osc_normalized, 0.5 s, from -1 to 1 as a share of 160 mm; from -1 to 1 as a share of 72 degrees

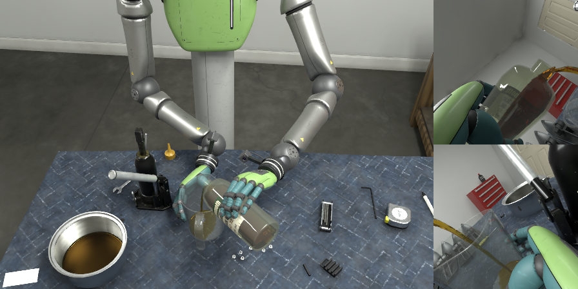R 574 -31 57, 90 31 -32, 33 -94 1, 96, tips 15 -19 120, 21 96 126, 4 94 126, -13 91 122, -28 89 109. L 697 59 196, 79 -37 -49, -30 47 -83, 67, tips 18 -8 124, 20 -92 127, 4 -88 125, -12 -91 122, -28 -90 109. Camera 1311 42 1006, -73 -2 -69, -1 100 -2

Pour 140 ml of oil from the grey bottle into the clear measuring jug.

[0.000, 0.000, 0.000, 0.000, 0.000, 0.000, -0.76, 0.000, 0.000, 0.000, 0.000, 0.000, 0.000, 0.000, 0.000, 0.000, 0.000, 0.000, 0.000, 0.000, 0.000, 0.000, 0.000, 0.000, 0.000, 0.000, 0.000, 0.000, -0.08, 0.000, 0.000, 0.000, 0.000, 0.000, 0.000, 0.000, 0.000, 0.000, 0.000, 0.000, 0.000, 0.000, 0.000, 0.000]
